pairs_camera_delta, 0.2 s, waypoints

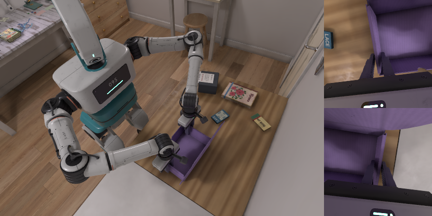R 33 283 926, 10 58 81, -63 67 -40, 22. L 145 118 1035, 10 58 81, -62 67 -40, 22. Base. Camera 1728, -10 -58 -81

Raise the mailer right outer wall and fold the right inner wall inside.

R: position x=+2 y=-15 z=-26 rotation rx=-0.1 ry=-0.1 rz=-0.2 grip=-1 | L: position x=+7 y=-12 z=-29 rotation rx=+0.0 ry=+0.1 rz=-0.1 grip=-1
